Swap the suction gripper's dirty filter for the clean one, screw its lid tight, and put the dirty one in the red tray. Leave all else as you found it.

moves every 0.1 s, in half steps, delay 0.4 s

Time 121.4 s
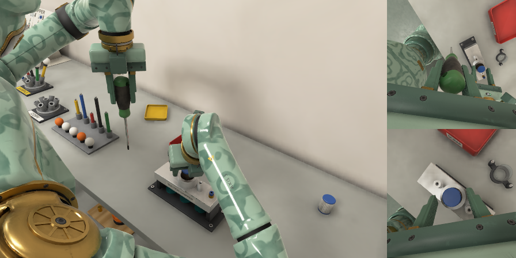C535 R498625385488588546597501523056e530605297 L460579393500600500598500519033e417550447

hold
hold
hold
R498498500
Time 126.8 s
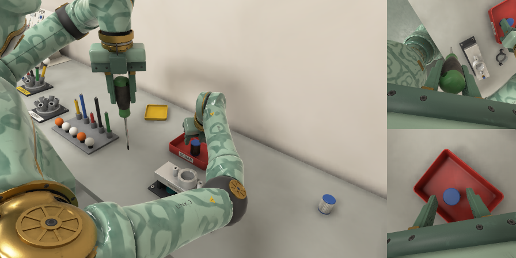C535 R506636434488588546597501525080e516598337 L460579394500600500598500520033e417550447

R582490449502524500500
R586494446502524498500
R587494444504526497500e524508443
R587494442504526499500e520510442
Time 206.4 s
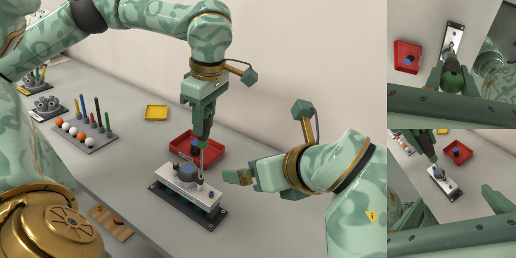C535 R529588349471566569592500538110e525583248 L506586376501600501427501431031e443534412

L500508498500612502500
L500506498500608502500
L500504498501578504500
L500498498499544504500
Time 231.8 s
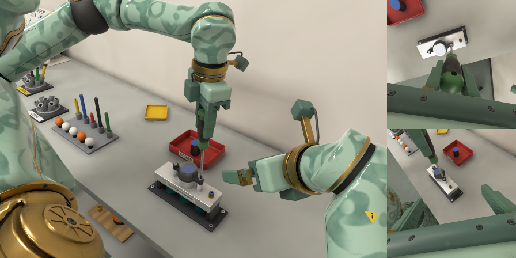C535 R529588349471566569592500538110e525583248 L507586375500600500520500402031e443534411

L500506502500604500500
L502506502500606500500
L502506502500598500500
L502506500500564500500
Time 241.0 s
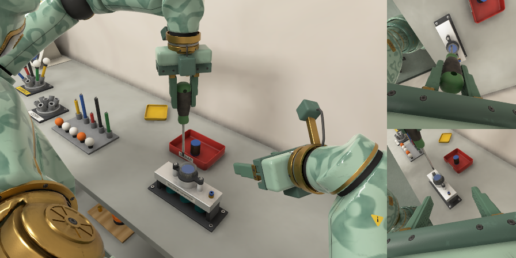C535 R532587354467556576591497542075e526588252 L498577388506599491597496525031e431532427

R521488547534492506500 L567504512474486478500
R518488545532492507500 L567502510474486480500
R515488540527492505500 L561502509476488482500
R510492535521494504500 L553502511479490483500
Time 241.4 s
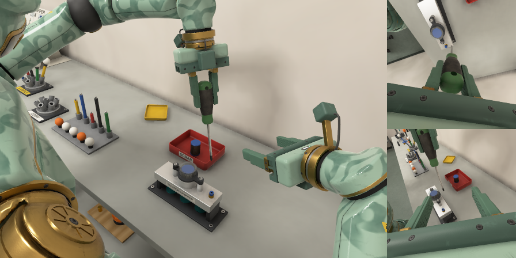C535 R537584366458533584587491548075e528597262 L514578391523593472592489537031e434541430

R503494530515498503500 L542500507483492487500
R498496523509498503500 L529500503488494490500
R496498511 L514500501493496493500
R496500503502500500500 L504498501
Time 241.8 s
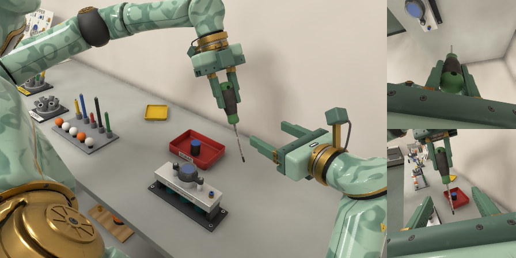C535 R540582374452515586585485550075e528604272 L526579394536584459587486547031e437550431

hold
hold
R492502514500500500475
R485508529
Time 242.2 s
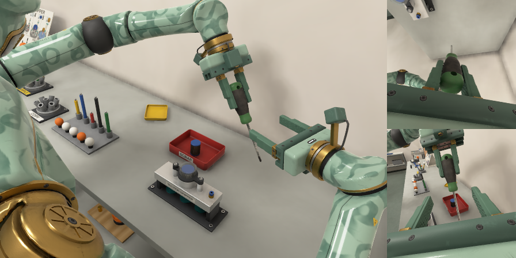C535 R540582377451512586585484550075e528606276 L529579394540580456585484550031e438553431

R478512545
R471514554
R469512556
R472508550
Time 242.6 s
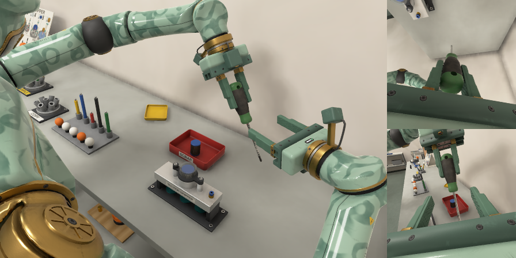C535 R538583381451512586585484550050e528607278 L529579394540580456585484550031e438553431

R478506536
R486502523
R492500512
hold
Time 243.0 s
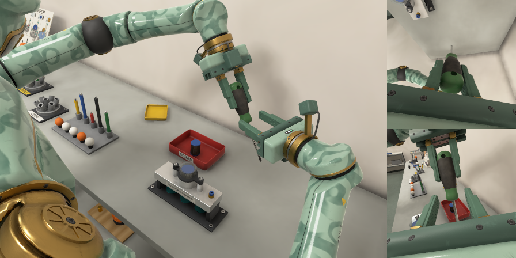C535 R532586391451512586585484550050e528609286 L529579394540580456585484550031e438553431

R500500498
R500498498500500500460
R500498498500500500460
R498498498500500498460
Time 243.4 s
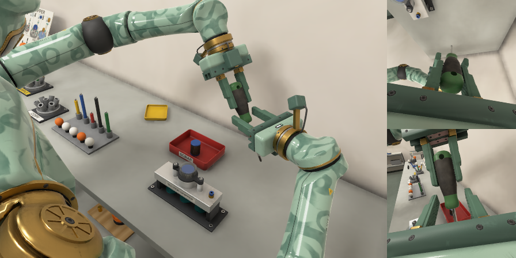C535 R530586395451512586585484550050e528610288 L529579394540580456585484550031e438553431

R500500498500500498490
R500500500500500500490
R500500500500500500490
hold
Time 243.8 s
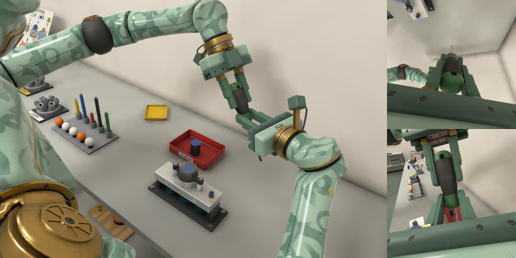C535 R530586394451512586585484550026e528610288 L529579394541580456585484550031e438553431

hold
hold
hold
L498498498500500500528
hold
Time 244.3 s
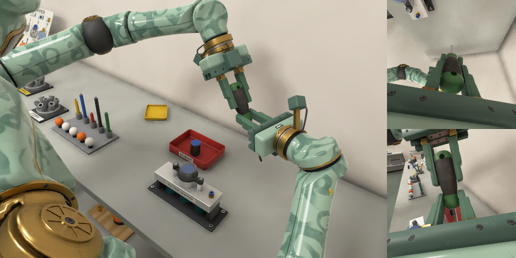C535 R530586395451512586585484551026e528610288 L530579394541580456585484550031e438553431

hold
hold
hold
hold
L496494503
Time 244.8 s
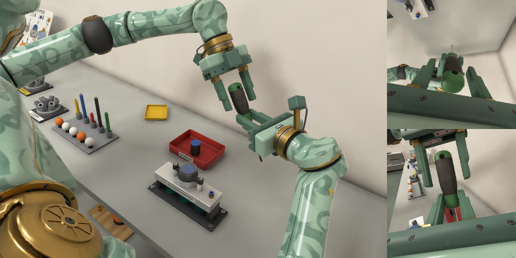C535 R531587395451513586585484550026e528610288 L529579394541580456585484550059e438553431

L491484508
L484470515
L477458520
R501502496498500498500 L474452525500500500540
R508512488493500495500 L472448527500500502540
R517524479486498492500 L476450525500500502540
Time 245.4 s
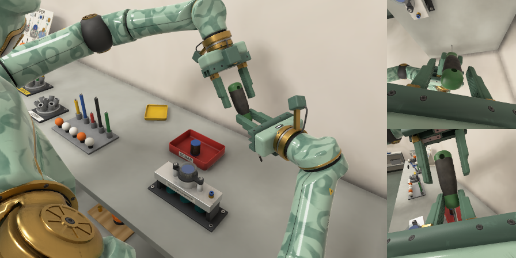C535 R531586395451513586585484550026e528610288 L528576396541580456585484550059e436551432

R521534470480496491500 L479460520
R530544462476496488500 L486472513
R537550455473496485500 L493486505
R538556451471496485500
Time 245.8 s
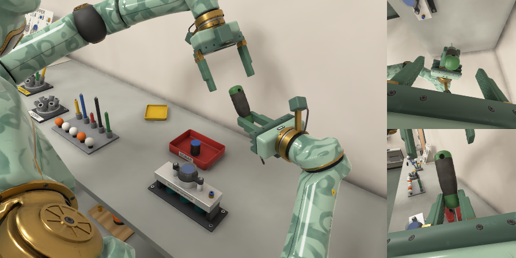C535 R533590391451521585584484552026e529608286 L522564402540580456585485550110e432546434

R540562450469496483500
R540568450469496483500
R540572450469496483500
R540574450469496485500
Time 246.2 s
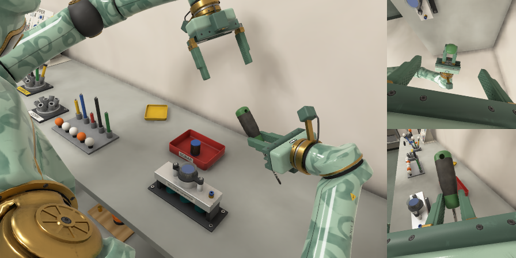C535 R541602382452542577580487558026e532601280 L521562403540580456585485550110e431544434

R540576450469494485500
R541578448469494483500
R541574448469496483500
R539570448471498483500
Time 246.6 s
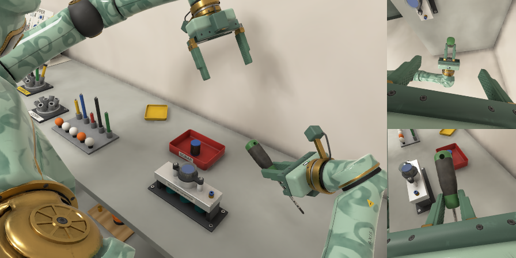C535 R549616372455562565577491563026e533595277 L521562403540580456585485550110e431544434

R536568453475498486500
R530566462480496489500
R520560474484498493500
R512550486491500494500
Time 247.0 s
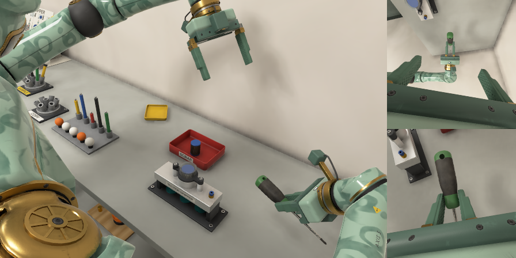C535 R558633361462579547574497567026e534592278 L521562403540581456585485550110e431544434

R505542493495500497500
R502530498
R500518498
R498508500
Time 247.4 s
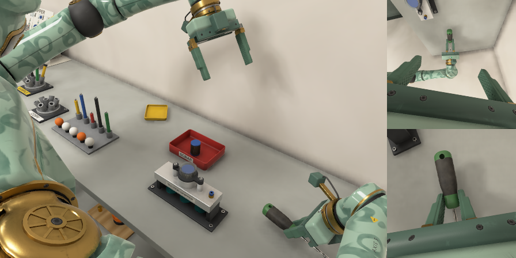C535 R563646355466587537573500568026e534594280 L521562403540581456585485550110e431544434

hold
hold
hold
R500498498500500500529
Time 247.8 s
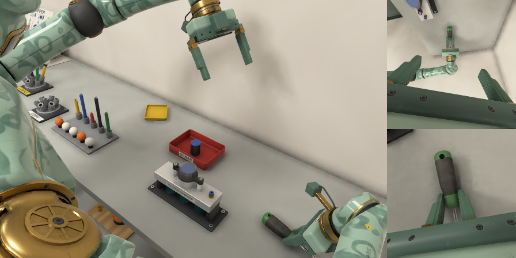C535 R563651355466587536573500568026e534595280 L521562403540581456585485550110e431544434

hold
hold
hold
R498492500
R498480500
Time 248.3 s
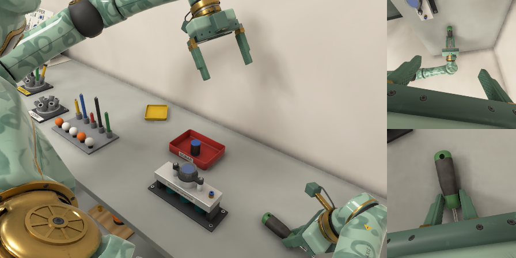C535 R563651355466587536573500568055e534595280 L521562403540580456585485550110e431544434

R498462500
R498444498
R491430494500500500540
R480420489500500500540e501476473
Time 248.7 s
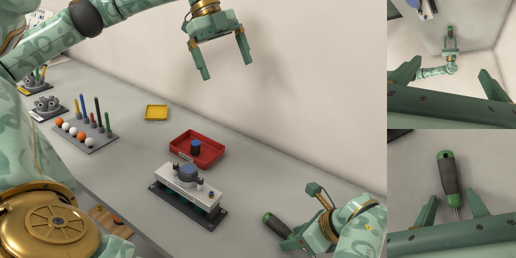C535 R563650355466587536573500568055e534595280 L521562403540581456585485550110e431544434

R468418481500500500540e500478465
R461422476500498500520
R459436477
R464452480
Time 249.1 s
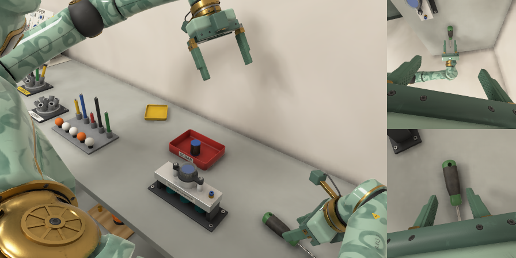C535 R561635354466587536573500568090e535590276 L521562403540580456585485550110e431544434

R475470486500500502500
hold
hold
hold
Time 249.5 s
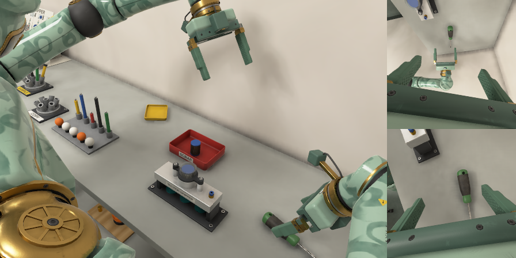C535 R554623349467587536573500568110e534585268 L521562403540580456585485550110e431544434

hold
hold
hold
hold
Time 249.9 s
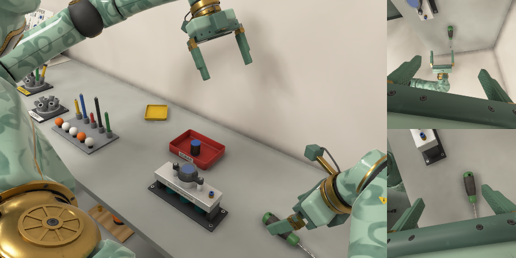C535 R552620348466587536573500568110e534584267 L521562403540580456585485550110e431544434

hold
hold
hold
hold
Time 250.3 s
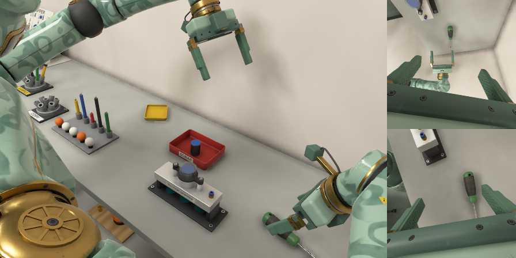C535 R552620348466587536573500568110e534584267 L521562403540581456585485550110e431544434

hold
hold
hold
hold
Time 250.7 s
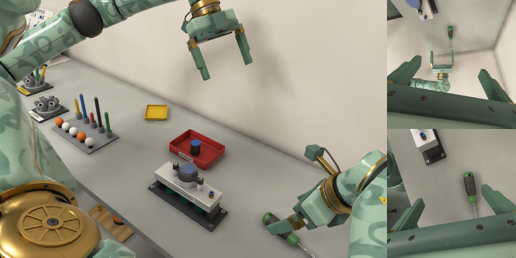C535 R552620348466587536573500568110e534584267 L521562403540580456585485550110e431544434

done
